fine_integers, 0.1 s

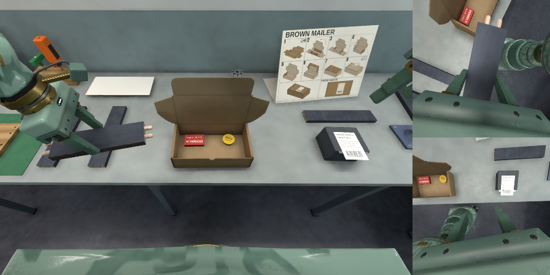R 385 -361 377, 17 3 -98, 18 -98 0, 60. L 356 255 276, 6 -24 -97, -97 -23 0, 61. Base. Head 0 55. Camera 125 0 605, 57 0 -82, 0 -100 0
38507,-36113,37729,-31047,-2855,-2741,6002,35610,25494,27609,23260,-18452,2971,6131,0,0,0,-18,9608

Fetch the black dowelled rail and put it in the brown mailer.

38471,-36114,37736,-31034,-2854,-2745,6002,37354,20909,25061,22862,-18769,2969,5130,-1,2,-2,-25,9606
